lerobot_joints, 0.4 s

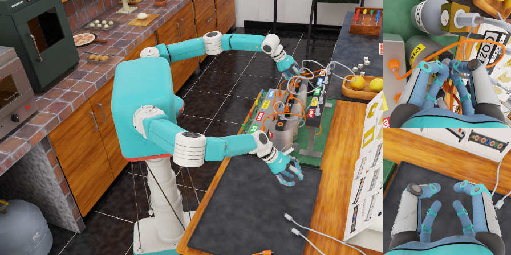R joints 96 91 -110 113 -126 45 28, 532 -460 119, 64 -17 -75, -66 -62 -43, 35, tips 0 -24 123, 24 0 123, 0 25 123, -24 0 123. L joints 92 29 -69 49 -104 64 70, 714 111 189, 54 -16 -82, 76 50 40, 5, tips 0 14 122, 5 0 117, 0 -4 116, -13 0 122. Torso joints 455. Base. Camera 163 -1453 1138, 1 81 -59, 99 -10 -11
{"right_j1.pos": 95.7, "right_j2.pos": 90.5, "right_j3.pos": -109.8, "right_j4.pos": 112.9, "right_j5.pos": -126.2, "right_j6.pos": 45.0, "right_j7.pos": 27.7, "right_grip.pos": 28, "right_thumb_x.pos": 0.0, "right_thumb_y.pos": -24.3, "right_thumb_z.pos": 123.3, "right_index_x.pos": 24.5, "right_index_y.pos": 0.0, "right_index_z.pos": 123.1, "right_middle_x.pos": 0.0, "right_middle_y.pos": 24.5, "right_middle_z.pos": 123.4, "right_ring_x.pos": -24.3, "right_ring_y.pos": 0.0, "right_ring_z.pos": 122.7, "left_j1.pos": 92.1, "left_j2.pos": 28.6, "left_j3.pos": -69.2, "left_j4.pos": 49.3, "left_j5.pos": -103.7, "left_j6.pos": 64.2, "left_j7.pos": 69.8, "left_grip.pos": 4, "left_thumb_x.pos": 0.0, "left_thumb_y.pos": 14.4, "left_thumb_z.pos": 121.9, "left_index_x.pos": 5.3, "left_index_y.pos": 0.0, "left_index_z.pos": 116.7, "left_middle_x.pos": 0.0, "left_middle_y.pos": -4.3, "left_middle_z.pos": 116.2, "left_ring_x.pos": -13.3, "left_ring_y.pos": 0.0, "left_ring_z.pos": 121.6, "t1.pos": 454.7, "forward.pos": 0.0, "left.pos": 0.0, "turn_left.pos": 0.0}

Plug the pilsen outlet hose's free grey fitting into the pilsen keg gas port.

{"right_j1.pos": 95.7, "right_j2.pos": 90.6, "right_j3.pos": -109.8, "right_j4.pos": 113.0, "right_j5.pos": -126.3, "right_j6.pos": 45.0, "right_j7.pos": 27.8, "right_grip.pos": 28, "right_thumb_x.pos": 0.0, "right_thumb_y.pos": -24.3, "right_thumb_z.pos": 123.0, "right_index_x.pos": 24.4, "right_index_y.pos": 0.0, "right_index_z.pos": 123.1, "right_middle_x.pos": 0.0, "right_middle_y.pos": 25.2, "right_middle_z.pos": 123.6, "right_ring_x.pos": -24.2, "right_ring_y.pos": 0.0, "right_ring_z.pos": 122.8, "left_j1.pos": 92.3, "left_j2.pos": 28.9, "left_j3.pos": -69.2, "left_j4.pos": 49.8, "left_j5.pos": -103.8, "left_j6.pos": 64.5, "left_j7.pos": 70.0, "left_grip.pos": 14, "left_thumb_x.pos": 0.0, "left_thumb_y.pos": 21.2, "left_thumb_z.pos": 121.9, "left_index_x.pos": 19.8, "left_index_y.pos": 0.0, "left_index_z.pos": 121.8, "left_middle_x.pos": 0.0, "left_middle_y.pos": -19.8, "left_middle_z.pos": 121.8, "left_ring_x.pos": -19.4, "left_ring_y.pos": 0.0, "left_ring_z.pos": 121.2, "t1.pos": 454.9, "forward.pos": -0.2, "left.pos": 0.0, "turn_left.pos": 0.0}
